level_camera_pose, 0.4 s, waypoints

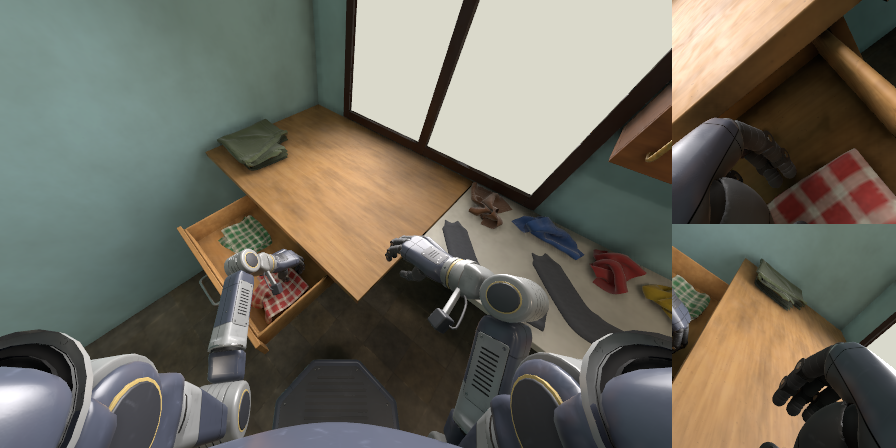R 149 485 254, -19 94 28, -54 -34 77, 31, tips 15 24 124, 21 70 125, 4 70 125, -13 70 121, -28 72 109. L -153 735 348, 1 100 0, -71 1 -70, 36, tips 15 -21 125, 24 -73 125, 6 -73 125, -10 -40 66, -21 -39 60. Base. Head 0 52. Camera 1408, 0 79 62, 100 0 0
R537621313481594528446466577031t500500500i500500500m500500500r500500500l500500500 L462684337501600500429501430036t500500500i500500500m500500500r500500500l500500500 B500500500 E500500

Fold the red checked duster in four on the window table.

R537621313481594528446466577032t500499500 L462687337501600500429501430036m500501500r500500499l500500501
